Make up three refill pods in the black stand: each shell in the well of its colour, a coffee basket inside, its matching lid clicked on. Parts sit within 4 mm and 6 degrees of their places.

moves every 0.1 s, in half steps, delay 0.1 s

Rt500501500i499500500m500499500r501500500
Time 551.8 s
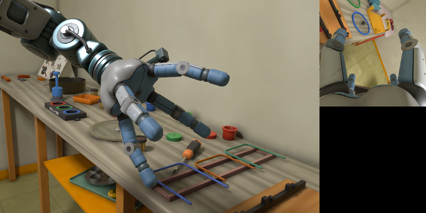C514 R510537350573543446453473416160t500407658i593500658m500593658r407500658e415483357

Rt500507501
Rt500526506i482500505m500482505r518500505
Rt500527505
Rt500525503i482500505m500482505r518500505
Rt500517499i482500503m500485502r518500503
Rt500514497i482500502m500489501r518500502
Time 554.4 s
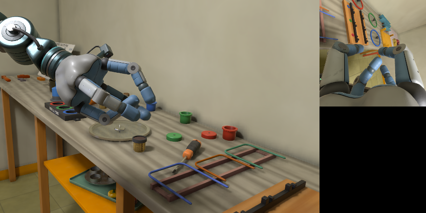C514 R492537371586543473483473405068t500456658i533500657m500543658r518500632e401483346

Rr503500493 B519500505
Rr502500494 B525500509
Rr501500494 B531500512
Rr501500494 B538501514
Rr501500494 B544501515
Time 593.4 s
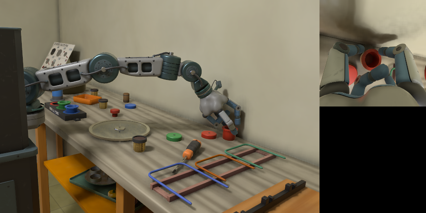C514 R569584503562578508513500401060t500460658i533500657m500539657r524500598e457532490

hold
Rm500497500
Rt500502499m500496500
Rm500495499
Rt500503499m500495499
Rt500504499m500495498
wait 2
R500486500
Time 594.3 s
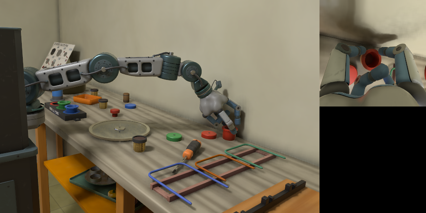C514 R569584503562578508513500401053t500463657i533500657m500535658r524500598e457532490

R498470500
R492444502502498500500
R481426506500494500500
R457424518500488500500e461450509
R431440532500484500500e435442520
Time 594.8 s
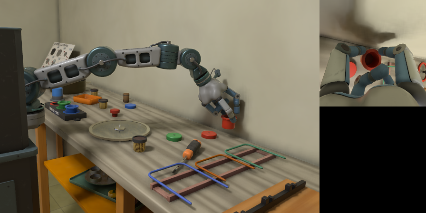C514 R567573503562578509515500401053t500463657i533500657m500535658r524500598e455527489

R410464538500480500500e419440524
R402486540500478502500
R400500540500478502500
R399502543500478502500
R397502545498478502500
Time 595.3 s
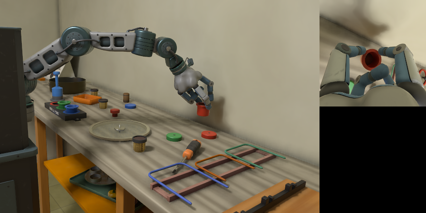C514 R542565515560577522534500406053t500463657i533500657m500535658r524500598e434512495

R399502543498478502500
R401502542500478502500
R401500542500478502500
R399500543500478502500
R399502545498478502500
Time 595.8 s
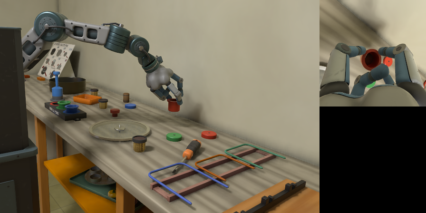C514 R515565526554577533552500415053t500463657i533500657m500535658r524500598e412502498

R401502544498478500500
R401500544500478500500
R401500544500478502500
R401500542498478502500
R401502542498476502500
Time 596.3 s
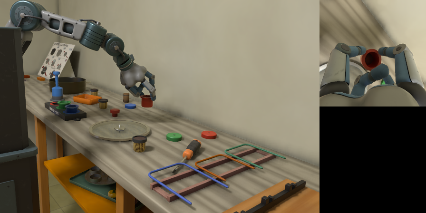C514 R488565538547577543568500427053t500463657i533500657m500535658r524500598e393494500

R401500544500476502500
R401500544500478502500
R401500544500478502500
R401500544500478502500
R403500542498478500500
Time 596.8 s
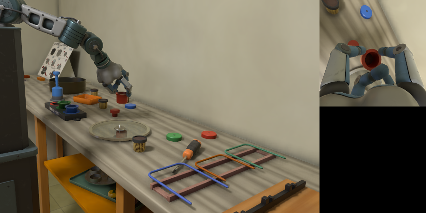C514 R464565549538577551581500441053t500463657i533500657m500535658r524500598e376489500

R401500544498478500500e442494496
R401500544500478502500
R401500544500478502500
R403500544500478500500
R401500544500478500500
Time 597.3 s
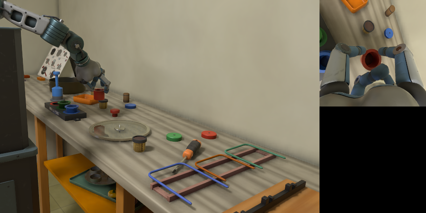C514 R435565562525578558592500460053t500463657i533500657m500535658r524500598e361486499

R401500544500478502500
R401500544498478502500
R403500544498476500500
R401500544500476500500
R401500544500478502500
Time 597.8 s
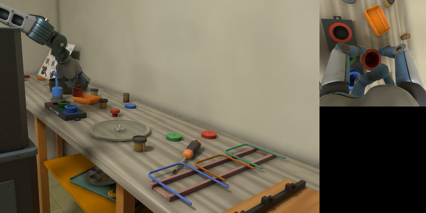C514 R408565574513578561598500480053t500463657i533500657m500535658r524500598e349485497

R401506544500478502500
R407512543500478500500
R429532532500484500500
R453548521500488500500
R478546511
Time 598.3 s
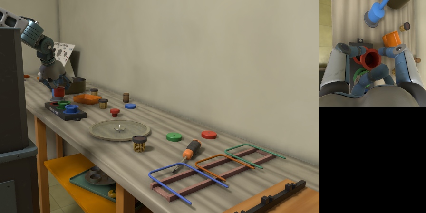C514 R386568583502578562600500496053t500463657i533500657m500535658r524500598e343485497

R493532504
R498516500
hold
hold
hold
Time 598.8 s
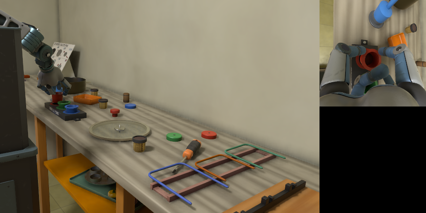C514 R383576585501578563600500499053t500463657i533500657m500535658r524500598e345486499

R500502500
R500508502
R500512502
R500514500
R502512500
R500510500
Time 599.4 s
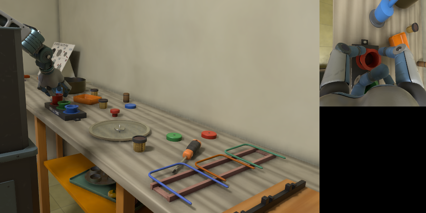C514 R383578585501578562600500499053t500463657i533500657m500535658r524500598e346486500

R500506500
hold
hold
R500512500
R500522500
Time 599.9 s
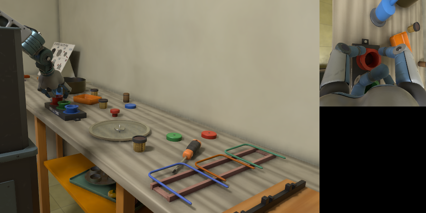C514 R383579585501578562600500499053t500463657i533500657m500535658r524500598e346486501

R500518500
hold
hold
hold
Rt500495500m500507500
Rt500491500m500510500
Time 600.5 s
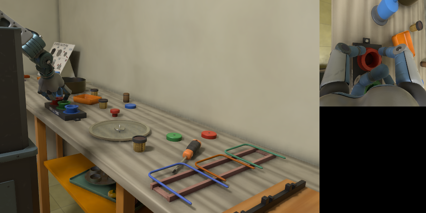C514 R383582585501578563600500499053t500463657i533500657m500535657r524500598e348487502

Rt500488500m500510500
Rt500496500m500506500
Rt500502500m500501500
Rm500498500
Rm500498500
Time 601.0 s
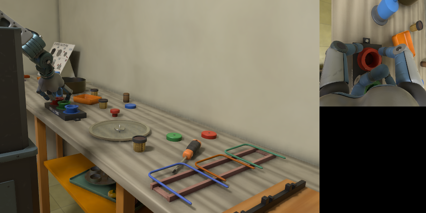C514 R383583585501578562600500499073t500453657i533500657m500545657r524500598e348487502

hold
hold
R502488500
R506474501500502500500
R532462505498512500500
R560460511496520501500
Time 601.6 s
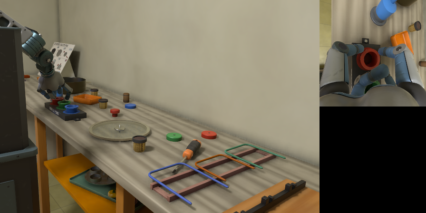C514 R383580585501578563600500498068t500457657i533500657m500543657r524500598e347487501

R585474514496528501500
R600488517496532501500
R607496520494534501500
R609500519494534501500
R608500517494534501500
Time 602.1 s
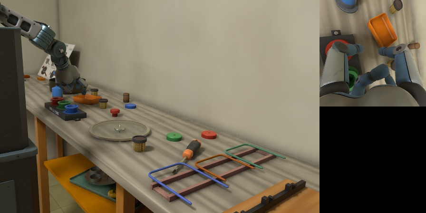C514 R406574589515581557596501473068t500457657i533500657m500543657r524500598e353488506

R604500518496534501500e545528539
R594502518496532501500e543524538
R577506514496526501500e540520534
R551512507498516500500e528518523
R523516503500508498500e513512513
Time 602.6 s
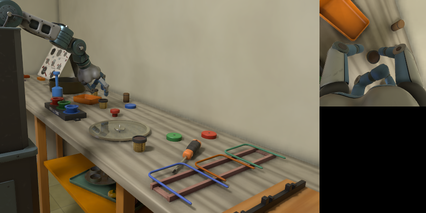C514 R432575593529584546585500447068t500457657i533500657m500543657r524500598e366493517

R502510502
hold
R500500500500500500500
hold
hold
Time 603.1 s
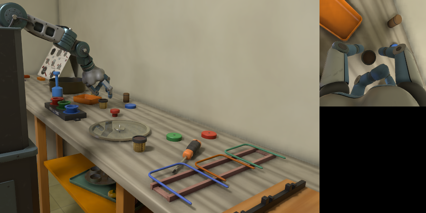C514 R435577594531584545583500444067t500457657i533500657m500543657r524500598e367495519

R498506502
R498514502
R498522502
R498526502
R498520500
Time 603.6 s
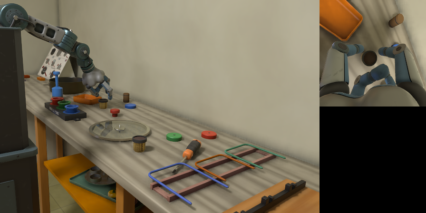C514 R435580594531584545583500444067t500457657i533500657m500543657r524500598e368496519

R500512500
R500506498
hold
R500500500
hold
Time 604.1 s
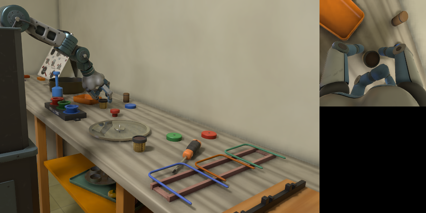C514 R435583594531584545583500444067t500457657i533500657m500543657r524500598e369496520

Rt500512500m500491500
Rt500513500m500491501
Rm500491501
Rm500491500
hold
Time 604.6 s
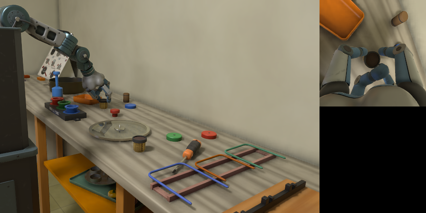C514 R435583594531584545583500444046t500469657i533500657m500534658r524500598e369496520

Rm500494499
Rm500492498
Rt500503500m500489497
Rt500504499m500488496
Rt500506499m500488495
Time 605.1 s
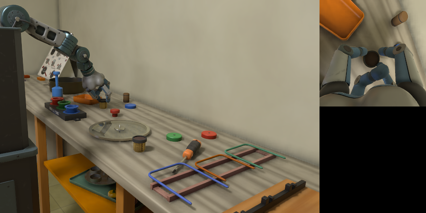C514 R435583594531584545583500444043t500468658i533500657m500529658r524500598e369496520

Rt500508497
Rt500510496m500490495
hold
R500498500
R500488500
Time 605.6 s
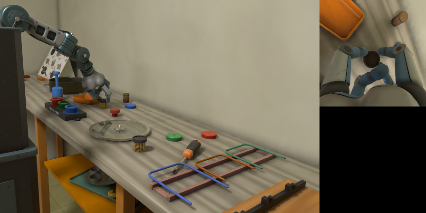C514 R435583594531584545583500444042t500469657i533500657m500529658r524500598e369496520

R498472498500498500500
R488448492500492500500
R476430483500488500500
R450434466500480500500
R430448452500474500500
